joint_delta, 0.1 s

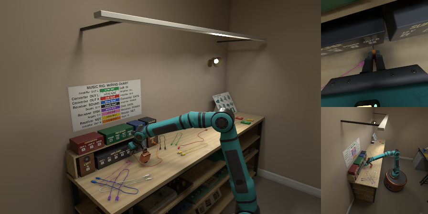R joints -11 12 99 -18 39 -148, 870 114 49, 54 -9 -84, -17 -99 0, 10. Camera -100 1122 733, 55 -80 -24, -82 -57 -1

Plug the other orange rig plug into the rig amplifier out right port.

R502501498507500491490
